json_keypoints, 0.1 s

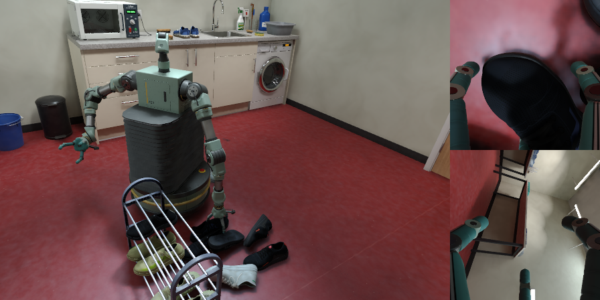R 402 -382 500, 91 40 13, -2 -27 96, 117, tips 0 -66 147, 58 33 146, -57 33 146. L 113 419 23, -10 3 -99, 71 71 -5, 142, tips 0 79 147, 68 -40 147, -68 -40 147. Base. Camera 1414 890 1336, -82 -29 -48, -36 93 6
{"right": {"points": [292.8, -429.6, 484.7, 402.8, -363.0, 434.4, 400.6, -400.3, 565.9], "thumb": [0.0, -66.5, 146.6], "index": [57.5, 33.3, 146.4], "middle": [-57.3, 33.0, 146.4]}, "left": {"points": [125.2, 415.8, 142.7, 170.1, 476.5, 19.2, 55.6, 362.1, 27.7], "thumb": [0.0, 79.2, 146.8], "index": [68.3, -39.7, 146.7], "middle": [-68.5, -39.7, 146.9]}, "base": [0.0, 0.0, 0.000]}

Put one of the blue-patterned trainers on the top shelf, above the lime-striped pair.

{"right": {"points": [292.8, -429.4, 484.9, 402.8, -362.8, 434.6, 400.6, -400.1, 566.0], "thumb": [0.0, -66.6, 146.6], "index": [57.1, 33.5, 146.5], "middle": [-57.3, 32.7, 146.3]}, "left": {"points": [126.0, 415.2, 138.9, 170.7, 475.7, 15.3, 56.6, 361.6, 23.8], "thumb": [0.0, 79.1, 147.1], "index": [68.2, -39.7, 146.8], "middle": [-68.3, -39.7, 147.0]}}
